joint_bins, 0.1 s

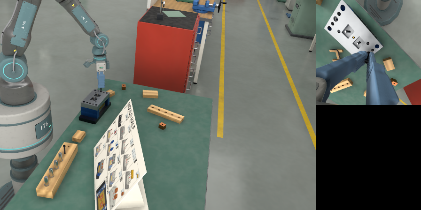R joints -37 15 128 -11 36 18, 372 220 126, 8 -8 -99, -46 88 -11, 5. Torso joints 195. Base. Camera 906 -1093 924, -14 83 -53, 97 23 11

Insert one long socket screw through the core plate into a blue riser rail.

128 129 128 128 127 129 0 128 128 128 128
